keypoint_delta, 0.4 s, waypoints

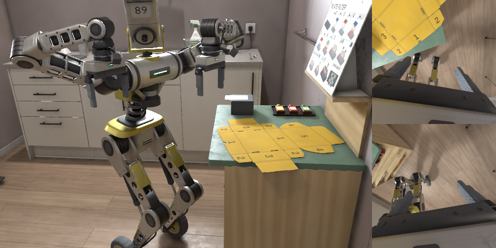R -246 275 932, 0 100 0, -66 0 -75, 110. L 78 300 1091, 0 100 0, -66 0 -75, 110. Base. Camera 1348, -1 37 93, 100 4 0

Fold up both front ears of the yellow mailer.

R500500500500500500500500500 L500500500500500500500500500 B500500613
